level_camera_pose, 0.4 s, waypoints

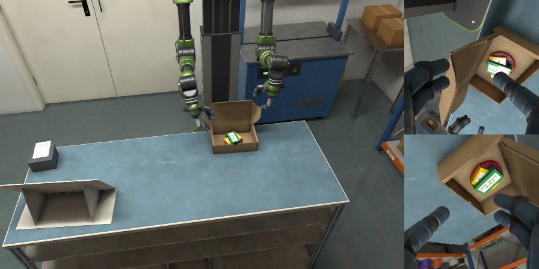R 3 1070 1200, 52 85 4, 36 -26 90, 53, tips 0 -35 146, 12 34 147, -12 34 147. L 266 999 1286, -36 87 35, 29 46 -84, 52, tips 0 35 146, 12 -34 146, -12 -34 146. Base. Camera 2055, -2 69 72, 100 3 0
R501767550552585504536474590053t500500500i500500500m500500500 L567750571464587535529546416052t500500500i500500500m500500500 B500500500

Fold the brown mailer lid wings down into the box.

R493757575552584486543489590052t500501499 L571756585453587487550514415052m500499500
